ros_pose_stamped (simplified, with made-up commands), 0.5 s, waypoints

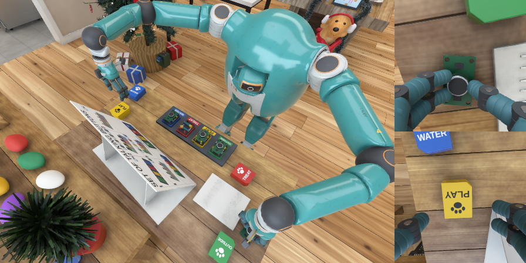R 555 -371 132, 0 1 -100, -14 99 1, 71, tips 0 -45 145, 12 44 146, -12 44 146. L 548 363 22, 0 0 -100, -7 -100 0, 17, tips 0 16 145, 12 -17 146, -12 -17 146. Base. Camera 757 289 711, -43 -39 -82, -70 71 4
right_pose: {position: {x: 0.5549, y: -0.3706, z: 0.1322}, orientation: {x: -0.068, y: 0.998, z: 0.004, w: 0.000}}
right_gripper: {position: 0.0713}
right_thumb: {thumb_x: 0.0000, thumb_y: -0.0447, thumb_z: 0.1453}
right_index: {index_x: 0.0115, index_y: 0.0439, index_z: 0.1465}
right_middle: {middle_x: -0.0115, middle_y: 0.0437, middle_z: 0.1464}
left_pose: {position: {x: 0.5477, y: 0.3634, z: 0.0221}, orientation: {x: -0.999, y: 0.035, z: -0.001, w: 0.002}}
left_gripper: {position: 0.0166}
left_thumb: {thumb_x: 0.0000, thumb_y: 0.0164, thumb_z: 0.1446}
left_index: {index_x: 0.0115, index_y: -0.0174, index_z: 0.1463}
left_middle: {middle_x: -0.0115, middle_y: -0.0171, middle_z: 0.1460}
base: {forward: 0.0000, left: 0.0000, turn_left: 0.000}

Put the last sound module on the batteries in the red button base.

right_pose: {position: {x: 0.5550, y: -0.3705, z: 0.1326}, orientation: {x: -0.068, y: 0.998, z: 0.004, w: 0.001}}
right_gripper: {position: 0.0717}
right_thumb: {thumb_x: 0.0000, thumb_y: -0.0450, thumb_z: 0.1453}
right_index: {index_x: 0.0115, index_y: 0.0443, index_z: 0.1465}
right_middle: {middle_x: -0.0115, middle_y: 0.0441, middle_z: 0.1464}
left_pose: {position: {x: 0.5065, y: 0.2183, z: 0.0918}, orientation: {x: -1.000, y: 0.002, z: 0.002, w: -0.004}}
left_gripper: {position: 0.0020}
left_thumb: {thumb_x: 0.0000, thumb_y: 0.0077, thumb_z: 0.1413}
left_index: {index_x: 0.0115, index_y: -0.0100, index_z: 0.1440}
left_middle: {middle_x: -0.0115, middle_y: -0.0108, middle_z: 0.1439}
base: {forward: 0.0001, left: -0.0001, turn_left: 0.000}
